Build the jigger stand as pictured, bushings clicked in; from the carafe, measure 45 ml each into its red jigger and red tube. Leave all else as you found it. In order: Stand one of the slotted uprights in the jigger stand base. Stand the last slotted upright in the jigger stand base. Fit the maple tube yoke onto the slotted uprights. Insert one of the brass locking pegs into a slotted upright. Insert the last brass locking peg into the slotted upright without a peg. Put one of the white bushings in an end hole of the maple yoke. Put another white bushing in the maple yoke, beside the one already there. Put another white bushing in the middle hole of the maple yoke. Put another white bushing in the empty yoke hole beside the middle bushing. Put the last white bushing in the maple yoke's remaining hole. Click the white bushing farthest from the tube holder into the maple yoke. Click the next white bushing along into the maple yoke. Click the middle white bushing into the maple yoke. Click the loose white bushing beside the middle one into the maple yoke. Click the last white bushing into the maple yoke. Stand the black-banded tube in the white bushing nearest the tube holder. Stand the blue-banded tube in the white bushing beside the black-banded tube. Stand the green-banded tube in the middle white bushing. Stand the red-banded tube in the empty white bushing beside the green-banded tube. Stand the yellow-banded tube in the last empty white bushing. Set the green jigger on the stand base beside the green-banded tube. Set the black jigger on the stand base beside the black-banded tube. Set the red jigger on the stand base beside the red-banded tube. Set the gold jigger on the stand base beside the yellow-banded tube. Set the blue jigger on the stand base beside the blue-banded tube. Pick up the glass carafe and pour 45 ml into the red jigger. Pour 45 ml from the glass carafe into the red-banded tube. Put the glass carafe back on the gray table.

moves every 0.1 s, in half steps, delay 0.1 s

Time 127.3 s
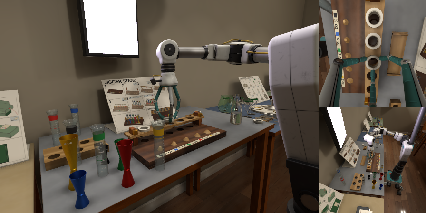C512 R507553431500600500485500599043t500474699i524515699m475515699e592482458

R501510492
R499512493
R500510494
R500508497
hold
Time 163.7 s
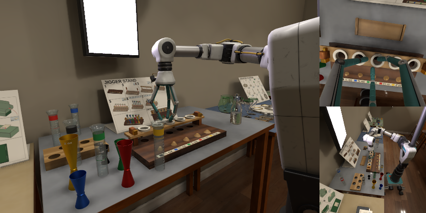C512 R501552426500600500597500524032t500477699i519511700m480511700e579481463

R460510466
R482516484
R495522494
R500524496
R501526497i501500500
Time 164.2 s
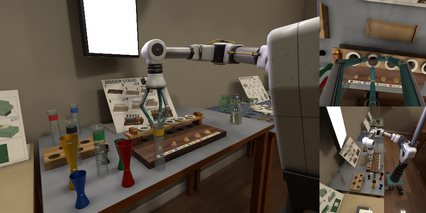C512 R494554421500600500597500524033t500477699i519511699m480511699e573482461

R499526498
Rt500501500i499500501m501500501
R499514498t500507498i491495498m509495498
R496504497t500515496i482490495m518490495
R485490487t500521493i475486491m525486491e489492494
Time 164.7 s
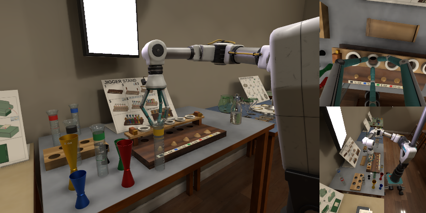C512 R494554420500600500597500524030t500478699i518510698m482510698e573483460

R471476476t500516495i484491494m516491494e471484485
R452474459t500491503i515509506m485509506e444480471
R436482448
R441500455m486509505
R461510468
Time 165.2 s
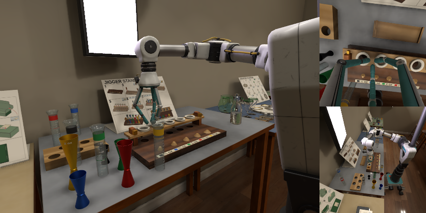C512 R484552414500600500597500524029t500478699i518510699m483510699e562480455

R482518484i501501500
R495522494
R499524498
R499526498
R499526498
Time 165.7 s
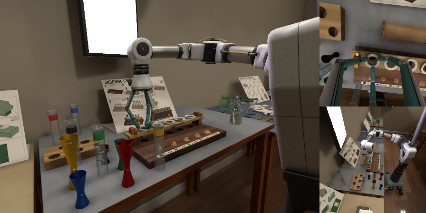C512 R481554411499600500597501524033t500477699i520511699m481512699e559481454

Ri500500501
R499516498t500501500m500499500
R499504498t500507498i492495498m508494498
R499492498t500513496i484491495m516490495
R501480497t500517494i478487492m521487492
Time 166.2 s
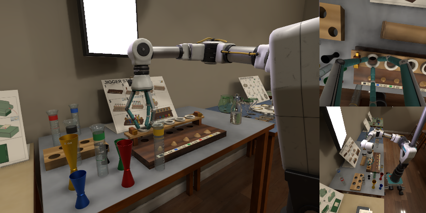C512 R481554412500600500597500524026t500481698i518511698m485509698e559481453

R500474496t500492503i506503503m492505503
hold
Rt500488504
Ri505503501
hold
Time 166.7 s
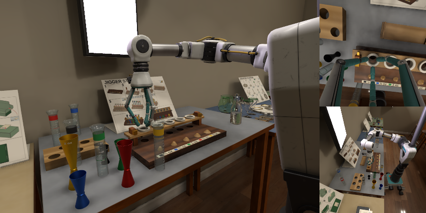C512 R480551411500600500597500524031t500477700i519511700m481511699e559480453

R501496497
R501488497
R501474497
R501458497
R498448496
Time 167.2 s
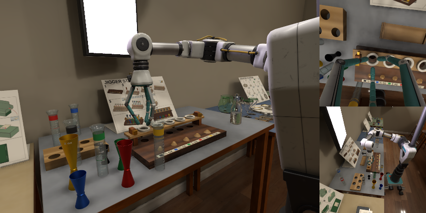C512 R481548411500600500597500524033t500477700i520511700m481511700e560478453

R498450496
R500458496
R501474497
hold
hold
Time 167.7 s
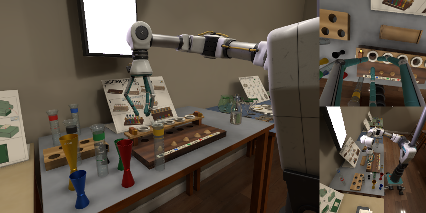C512 R481540411500600500597500524033t500477700i520511700m481511700e560474452

hold
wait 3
B500504500
B502515500
B503531500
B504545500
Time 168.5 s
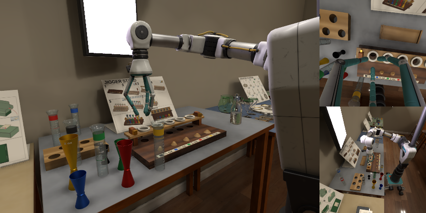C512 R479540410499600499597501524033t500477700i520511700m481511700e554474448

B505555500
B506557499
B506553499
B505544500
B503531500
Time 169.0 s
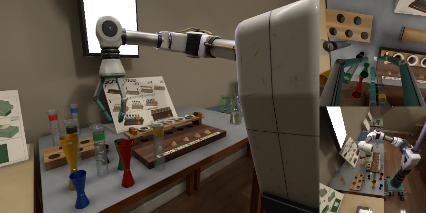C512 R454540390500600500597500524033t500477700i520511700m481511700e532474431

B502515500
hold
hold
hold
hold
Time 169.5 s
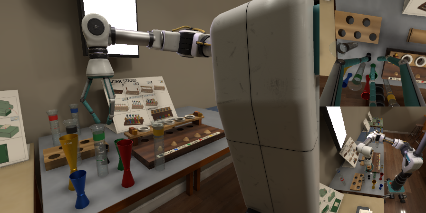C512 R451540389500600500597501524033t500477700i520511700m481511700e531475430

hold
hold
hold
hold
hold
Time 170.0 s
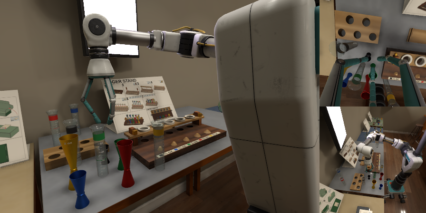C512 R450540388500600500597500524033t500477700i520511700m481511700e530474429

R501488497t500499500m499501500
R496476495t500493500i505503500m494503500
R482458491t500488500i510506500m489506500
R463448482t500489500i510506500m490506500
R431444471
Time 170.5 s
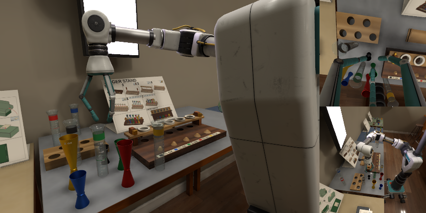C512 R449536388500600500597500524051t500468700i527515700m473516700e527472427

R407448462i503502500
R396464458t500499500
R404484461
R431500471
R458508482
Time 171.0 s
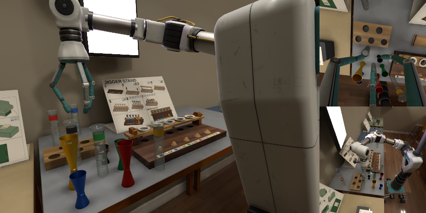C512 R430528380501600499597500524060t500464700i531518700m469518700e511469412

R482506491
R494502496
hold
hold
hold
hold
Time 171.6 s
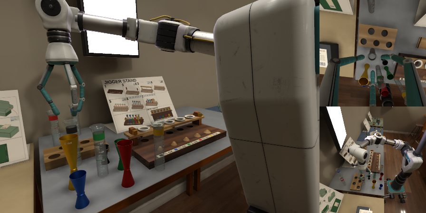C512 R426529379500600500597500524060t500464700i532518700m469518700e509470410

hold
R499504498
R498512496
R496526497
R496538497
R498548496
R498552496
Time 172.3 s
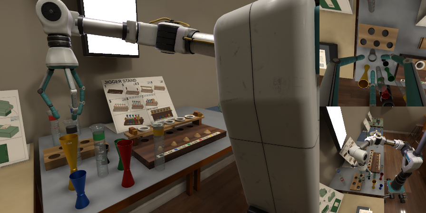C512 R425534379500600500597500524060t500464700i532518700m469518700e508473411

R498548496
R499538498
R501524497
R501512497
R501504497
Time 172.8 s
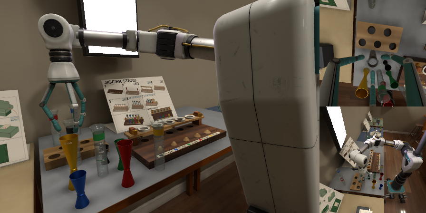C512 R425543379500600500597500524060t500464700i532518700m469518700e508477412

hold
hold
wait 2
Rt500506500i495497500m505497500
Rt500511500i490494500m510494500
Rt500512500i489494500m510494500
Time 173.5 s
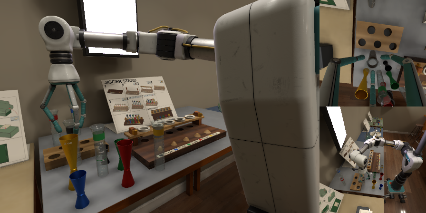C512 R425544379500600500597500524049t500470700i527515700m474516700e508477412

Rt500512500i489494500m511494500
Rt500502499i497498499m503498499
Rt500508498i490494497m510494497
Rt500515495i482489493m518490493
Rt500519494i477487491m523487491
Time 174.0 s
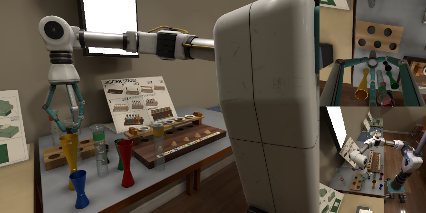C512 R425544379500600500597500524027t500480699i517510699m483510699e508477412

R501494497
R504484498
R513468505t500516495
R527448514
R548432526
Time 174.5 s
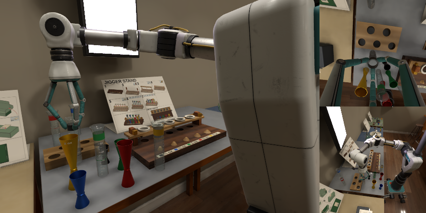C512 R427539380500600500597500524026t500481698i517510699m484510698e510475413

R566416537
R582408547
R589406553
R597414556
R601424559e593466547
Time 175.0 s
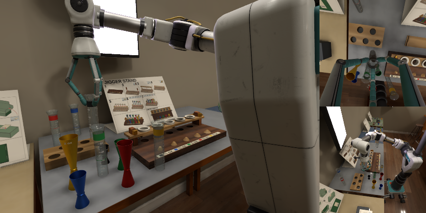C512 R444521391499600500597501524025t500481698i517510699m484510698e526466424

R607442562
R611460567
R613482566e616488545
R610500565e616496540
R595514557e605508535
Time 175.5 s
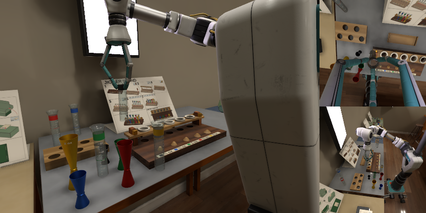C512 R468513406499600500597501524025t500481698i517510699m484510698e551462434

R575528542e580522529
R549536528e557526522
R526538512e533520513
R510530502e512516507
R501516497e504510505
